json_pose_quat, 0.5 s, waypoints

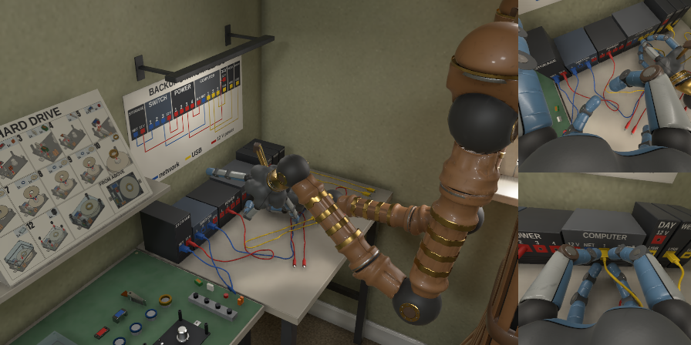R 793 -138 57, 98 -6 -19, -17 -76 -63, 24, tips 0 -22 179, 22 0 179, 0 22 179, -22 0 179. L 665 144 223, 65 -36 -67, 8 -84 53, 30, tips 0 25 163, 146 0 158, 0 -25 163, -146 0 157. Base. Camera -11 1209 1011, 45 -74 -49, -85 -52 0
{"right": {"position": [0.793, -0.138, 0.057], "rotation": [0.200, -0.715, 0.286, -0.606], "gripper": 0.024, "thumb": [0.000, -0.022, 0.179], "index": [0.022, 0.000, 0.179], "middle": [0.000, 0.022, 0.179], "ring": [-0.022, 0.000, 0.179]}, "left": {"position": [0.665, 0.144, 0.223], "rotation": [0.246, 0.903, 0.133, 0.326], "gripper": 0.030, "thumb": [0.000, 0.025, 0.163], "index": [0.146, 0.000, 0.158], "middle": [0.000, -0.025, 0.163], "ring": [-0.146, 0.000, 0.157]}, "base": [0.000, 0.000, 0.000]}

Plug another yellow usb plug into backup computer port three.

{"right": {"position": [0.741, -0.125, 0.081], "rotation": [0.223, -0.706, 0.327, -0.587], "gripper": 0.042, "thumb": [0.000, -0.031, 0.179], "index": [0.031, 0.000, 0.179], "middle": [0.000, 0.032, 0.179], "ring": [-0.031, 0.000, 0.179]}, "left": {"ring": [-0.145, 0.000, 0.158]}}
